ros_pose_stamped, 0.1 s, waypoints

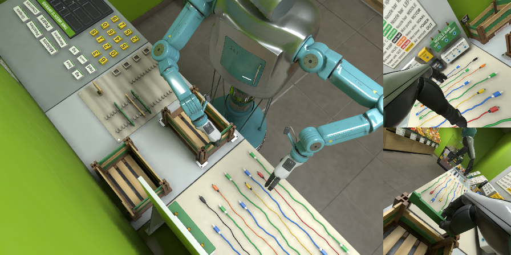R 430 101 153, -4 8 -100, 17 98 7, 1, tips 15 38 124, 24 54 125, 6 54 125. L 407 389 219, 0 0 -100, -100 0 0, 96, tips 15 12 123, 21 -106 124, 4 -106 125. Base. Camera 868 335 1476, -30 -24 -92, -64 77 0
right_pose: {position: {x: 0.4298, y: 0.1015, z: 0.1526}, orientation: {x: -0.086, y: -0.995, z: -0.036, w: 0.024}}
right_gripper: {position: 0.0009}
right_thumb: {thumb_x: 0.0152, thumb_y: 0.0379, thumb_z: 0.1238}
right_index: {index_x: 0.0240, index_y: 0.0538, index_z: 0.1253}
right_middle: {middle_x: 0.0063, middle_y: 0.0538, middle_z: 0.1255}
left_pose: {position: {x: 0.4072, y: 0.3891, z: 0.2194}, orientation: {x: 0.707, y: -0.707, z: 0.000, w: 0.000}}
left_gripper: {position: 0.0960}
left_thumb: {thumb_x: 0.0152, thumb_y: 0.0120, thumb_z: 0.1231}
left_index: {index_x: 0.0212, index_y: -0.1057, index_z: 0.1242}
left_middle: {middle_x: 0.0041, middle_y: -0.1062, middle_z: 0.1253}
base: {forward: 0.0000, left: 0.0000, turn_left: 0.000}

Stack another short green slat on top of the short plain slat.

right_pose: {position: {x: 0.4299, y: 0.1015, z: 0.1440}, orientation: {x: -0.086, y: -0.996, z: -0.035, w: 0.011}}
right_gripper: {position: 0.0000}
right_thumb: {thumb_x: 0.0171, thumb_y: 0.0518, thumb_z: 0.1186}
right_index: {index_x: 0.0218, index_y: 0.0470, index_z: 0.1227}
right_middle: {middle_x: 0.0056, middle_y: 0.0463, middle_z: 0.1220}
left_pose: {position: {x: 0.4073, y: 0.3886, z: 0.2190}, orientation: {x: 0.707, y: -0.707, z: 0.000, w: 0.000}}
base: {forward: 0.0000, left: 0.0001, turn_left: 0.000}
